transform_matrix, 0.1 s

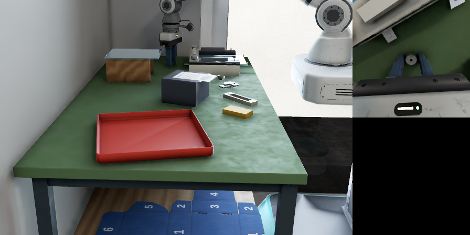R 627 -182 16, -1 0 -100, 31 95 0, 33. Base. Camera 428 1509 402, 10 -93 -34, -99 -11 0
matrix: -0.950 0.311 -0.008 0.627 0.311 0.950 0.004 -0.182 0.009 0.002 -1.000 0.016; gripper: 0.033
base: 0.000 0.000 0.000

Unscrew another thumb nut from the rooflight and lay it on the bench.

matrix: -0.890 0.456 -0.005 0.627 0.456 0.890 -0.003 -0.182 0.003 -0.005 -1.000 0.023
